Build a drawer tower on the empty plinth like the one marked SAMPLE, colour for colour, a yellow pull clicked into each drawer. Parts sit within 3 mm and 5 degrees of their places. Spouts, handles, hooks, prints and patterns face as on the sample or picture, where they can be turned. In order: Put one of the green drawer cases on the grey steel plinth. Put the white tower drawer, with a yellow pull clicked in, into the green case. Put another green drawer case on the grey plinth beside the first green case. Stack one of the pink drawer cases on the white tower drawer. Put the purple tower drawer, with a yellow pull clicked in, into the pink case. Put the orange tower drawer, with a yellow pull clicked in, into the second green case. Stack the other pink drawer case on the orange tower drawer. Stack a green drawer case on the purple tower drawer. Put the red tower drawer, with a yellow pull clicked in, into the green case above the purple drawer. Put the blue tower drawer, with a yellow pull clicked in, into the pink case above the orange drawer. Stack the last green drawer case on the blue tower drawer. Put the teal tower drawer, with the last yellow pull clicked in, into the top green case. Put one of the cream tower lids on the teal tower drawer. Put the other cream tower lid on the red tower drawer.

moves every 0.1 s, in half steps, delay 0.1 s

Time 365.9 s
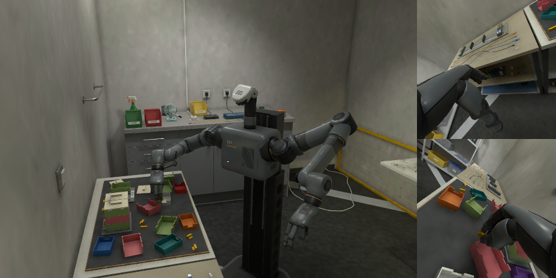C517 R435694624500598482501482402002t516538624i524557624m506555624r487542557e465663739 L580680507500600500571500570096t517513622i529394623m506393625r487460567e645593589

R511526562502484499500
R506528538502490499500
R503526518
R502516506
R501506502
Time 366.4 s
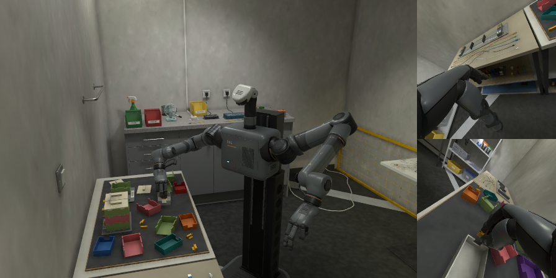C517 R437700638502598483514483403002t516538624i524557624m506555624r486543556e475663746 L580680507500600500571500570096t517513622i529394623m506393625r487460567e645592589

R501502502500498500500
hold
hold
hold
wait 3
R500504504498492501500
